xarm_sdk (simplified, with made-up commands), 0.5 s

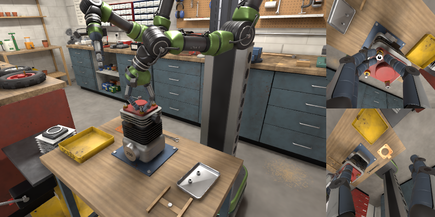R 534 -335 385, 0 0 -100, -59 -81 0, 126, tips 0 -75 146, 12 74 147, -12 74 147. L 586 -59 255, 1 1 -100, 48 -88 -1, 15, tips 0 16 145, 12 -17 146, -12 -15 146. Base. Camera 1027 395 549, -70 -56 -44, -61 79 -4
right.set_servo_cartesian([534.5, -335.2, 385.0, -180.0, -0.1, -36.1])
right.set_gripper_position(850)
right.move_thumb(0.0, -74.9, 145.6)
right.move_index(11.5, 73.7, 146.7)
right.move_middle(-11.5, 73.7, 146.7)
left.set_servo_cartesian([585.6, -58.7, 255.3, -179.6, -0.8, 28.8])
left.set_gripper_position(99)
left.move_thumb(0.0, 15.7, 145.1)
left.move_index(11.5, -17.3, 145.7)
left.move_middle(-11.5, -14.7, 146.4)
base.move(0.0, 0.0, 0.0)

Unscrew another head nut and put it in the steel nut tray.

right.set_servo_cartesian([535.1, -334.9, 384.9, -180.0, -0.1, -36.1])
right.move_index(11.5, 73.6, 146.7)
right.move_middle(-11.5, 73.6, 146.8)
left.set_servo_cartesian([582.7, -58.8, 255.9, -179.8, -2.3, -38.5])
left.set_gripper_position(128)
left.move_thumb(0.0, 18.8, 145.1)
left.move_index(11.5, -18.0, 146.6)
left.move_middle(-11.5, -17.0, 146.4)
base.move(0.2, 0.0, 0.0)
